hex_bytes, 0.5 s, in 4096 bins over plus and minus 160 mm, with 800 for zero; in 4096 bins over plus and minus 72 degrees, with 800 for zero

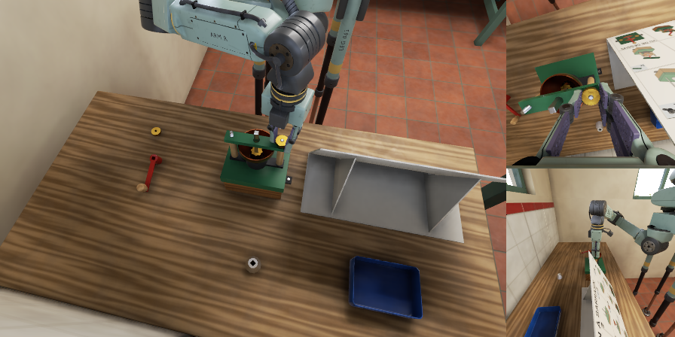R 54 516 346, 0 100 0, 90 0 -44, 28. Base. Camera 725, -2 89 46, 100 2 0

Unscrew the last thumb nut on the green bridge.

7FB7FF7FE7FF7FD18CD7C800800800
